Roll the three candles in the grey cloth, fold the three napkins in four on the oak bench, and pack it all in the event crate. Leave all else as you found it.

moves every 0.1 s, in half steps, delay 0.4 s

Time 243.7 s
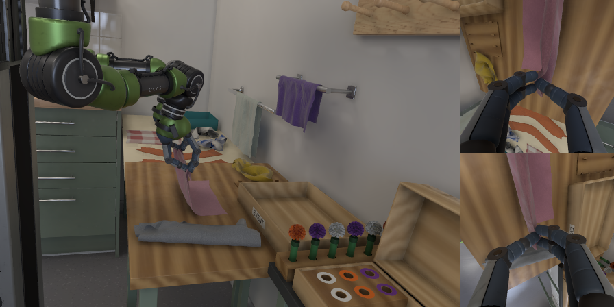C516 R479582485538592508590462520000t500495642i512506645m488506645e429519411 L467581534538592508410538480000t500505643i512492646m488493645e378514515

R466528491500500509500 L466528491498500508500
R471526491500500509500 L470524493499500506500
R477518492 L476518494499500506500
R482514495498500504500 L482514495
hold
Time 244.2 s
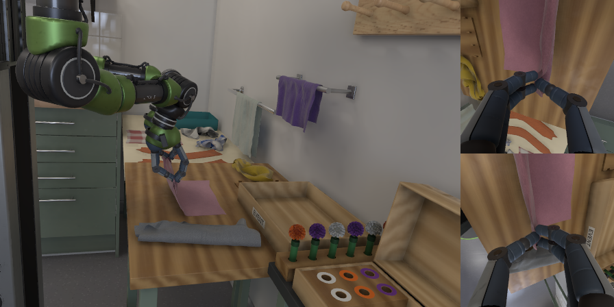C516 R470589483529595507593470521000t500495642i512506645m488506645e428519409 L458589532530595507407531479000t500505643i512492645m488493645e375514515

hold
hold
hold
hold
L500498500
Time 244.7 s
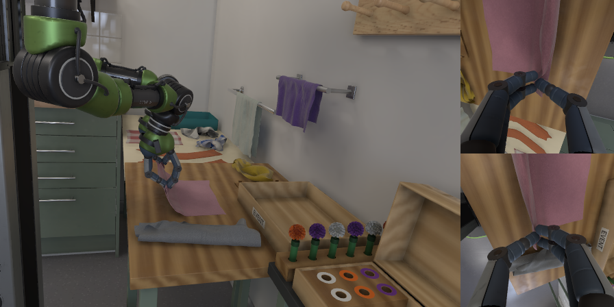C516 R466592482527596506594472521000t500495642i512506645m488506645e428519408 L455592531527596506406528479000t500505643i512492645m488493645e374513515

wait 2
R503496499 L504496502
R506492501501500498500 L508492502501500498500
R512486502502500496500 L513486505500500496500
R516484504 L518484505
R522484505502500496500 L524482506500500496500
R528484506502500496500 L528484506
R534488509 L533488506
R538494509 L536494508
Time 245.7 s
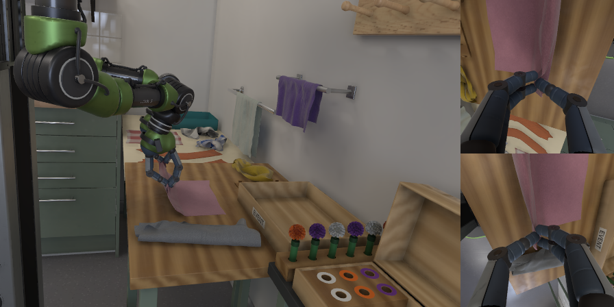C516 R468591483528596506594472521000t500495642i512506645m488506645e428519409 L456591532528596506407529479000t500505643i512492645m488493645e375513515

R540500510 L541500508
R545506508499500502500 L544506510501502503500
R546510511498500504500 L546510511499502506500
R547514509498500508500 L548514512498500508500
R544516510498500508500 L546516511498500508500
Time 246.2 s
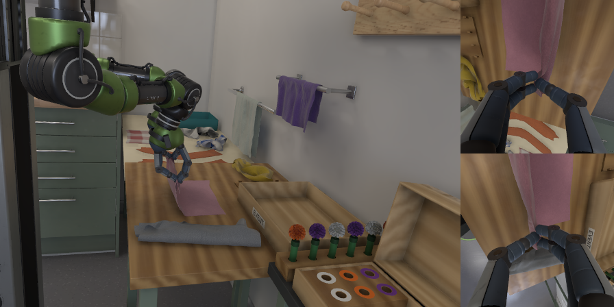C516 R474588485529595507593470521000t500495642i512506645m488506645e429519411 L463588533530595506407531479000t500505643i512492645m488493645e380515515

R543518509498500508500 L543518509498500508500
R539520507498500508500 L539520507498500508500
R535522507497500510500 L536522506498500508500
R533524506497500510500 L533524506499500511500
R531528505497500510500 L530526507499500511500
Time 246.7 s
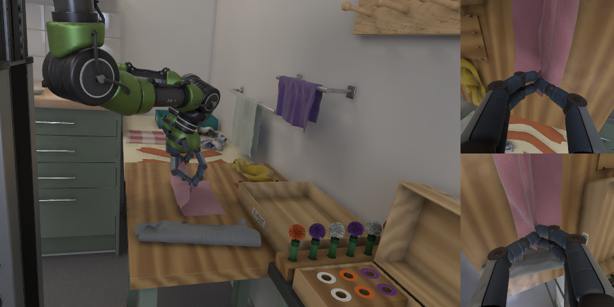C516 R484591487526596506594474521000t500495642i512506645m488506645e435518419 L473591536526596505406527479000t500505643i512492645m488493645e392518518

R527528505497500510500 L527528505498500512500
R525528504498500512500 L525528504496500512500
R522526505498500512500 L520528504496500512500
R520526504498500512500 L519526503498500512500
R514526503499500511500 L514526503498500512500
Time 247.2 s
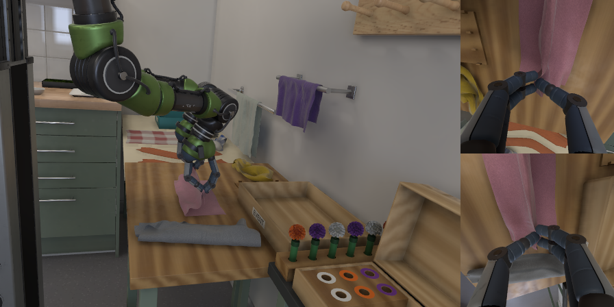C516 R492596489519598504596481522000t500495642i512506645m488506645e443517428 L481596537519598504404519479000t500505643i512493645m488493645e405519521

R511524501497500510500 L511524501499500511500
R503522499498500508500 L504522500498500508500
R501518498498500508500 L501518498499500506500
R498516499 L498516499
R498514499500500504500 L498514499498500504500
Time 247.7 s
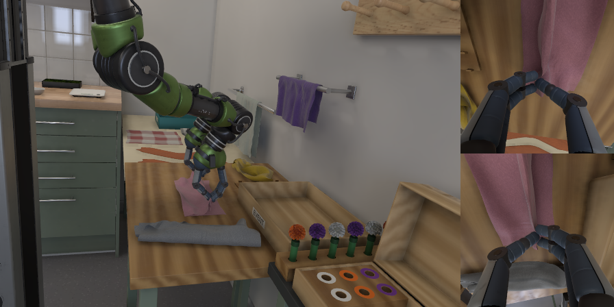C516 R497603490509600502597491522000t500495642i512506645m488506645e454513437 L486603538509600502403509478000t500505643i512493645m488493645e420518524

R496510498 L498510499
R497508496 L498506499499500502500
Rt500510495
hold
hold
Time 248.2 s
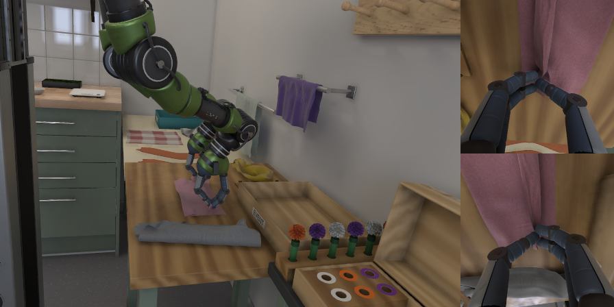C516 R498607490504600501597496522000t500495642i512506645m488506645e457511440 L487607539505600501402505478000t500505643i512493645m488493645e423517525

hold
R498494499 L498494499
R498488499499500497500 L498490499501500498500
R496482498500500496500 L496482498502500496500
R495474497501500494500 L495474497503498495500
R492468498502500492500 L491466495504498493500
